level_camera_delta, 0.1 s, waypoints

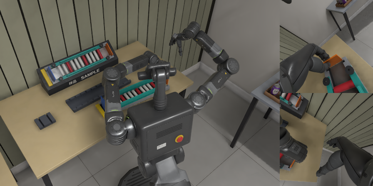R 260 993 1380, 0 100 0, -45 0 89, 96, tips 15 -12 123, 21 106 124, 4 106 125, -13 107 122, -28 104 102. L 201 1173 1325, 6 100 4, -84 7 -54, 0, tips 15 -39 124, 23 -54 125, 6 -54 125, -11 -43 56, -22 -42 51. Base. Camera 1260, 2 71 70, 100 -3 0

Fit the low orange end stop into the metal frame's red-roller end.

R500500500500500500500t500500500 L498504497500500500501t500485494i498507497m499508496r501500500l501501501 B500501500
